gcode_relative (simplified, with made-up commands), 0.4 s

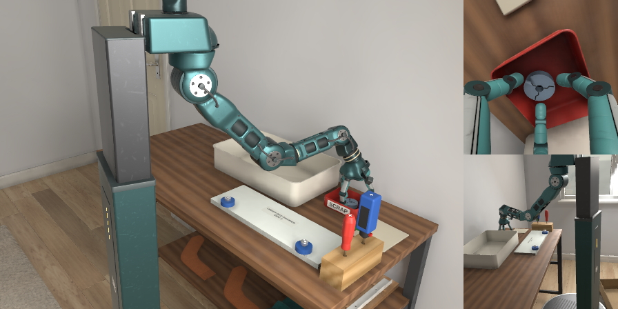R 663 -62 810, 0 0 -100, -76 66 0, 56, tips 0 -38 152, 31 18 153, -31 18 153. Base. Camera -271 -1046 1548, 39 83 -41, 90 -43 1

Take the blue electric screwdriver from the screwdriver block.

G91 G1 X0.2 Y0.2 Z50.5 A0.1 B0.1 C0.2 S63.0
M100 (thumb) 0.0 0.1 0.1
